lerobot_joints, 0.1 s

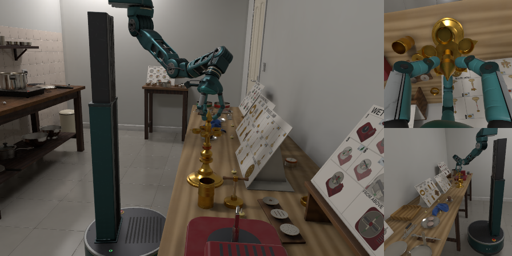R joints 50 51 61 -41 -104 -107, 378 -465 280, 0 0 -100, 71 70 0, 31, tips 0 -25 152, 20 12 152, -20 12 151. Torso joints 803. Base. Camera 195 -1569 535, 10 96 -26, 99 -10 4
{"j1.pos": 49.9, "j2.pos": 50.5, "j3.pos": 61.0, "j4.pos": -41.4, "j5.pos": -103.7, "j6.pos": -107.4, "grip.pos": 21, "thumb_x.pos": 0.0, "thumb_y.pos": -25.1, "thumb_z.pos": 151.9, "index_x.pos": 20.0, "index_y.pos": 11.6, "index_z.pos": 151.6, "middle_x.pos": -20.3, "middle_y.pos": 11.7, "middle_z.pos": 151.4, "t1.pos": 803.3, "forward.pos": 0.0, "left.pos": 0.0, "turn_left.pos": 0.0}

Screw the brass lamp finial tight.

{"j1.pos": 51.2, "j2.pos": 44.2, "j3.pos": 74.2, "j4.pos": -32.8, "j5.pos": -93.2, "j6.pos": -132.5, "grip.pos": 23, "thumb_x.pos": 0.0, "thumb_y.pos": -25.6, "thumb_z.pos": 151.8, "index_x.pos": 22.0, "index_y.pos": 12.6, "index_z.pos": 151.6, "middle_x.pos": -22.0, "middle_y.pos": 12.6, "middle_z.pos": 150.9, "t1.pos": 803.4, "forward.pos": -0.1, "left.pos": 0.0, "turn_left.pos": 0.0}
